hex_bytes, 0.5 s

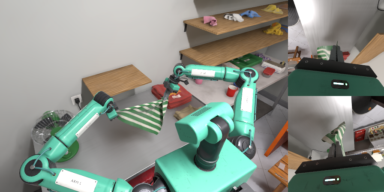R 140 730 926, -37 92 -16, 38 -1 -92, 2. L -170 727 755, 9 89 44, -50 -34 80, 2. Base. Camera 1974, 0 61 79, 100 -1 0

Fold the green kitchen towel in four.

7FC7FF8008047FB7F4FFE7FF8057F481380681BFF9800800800
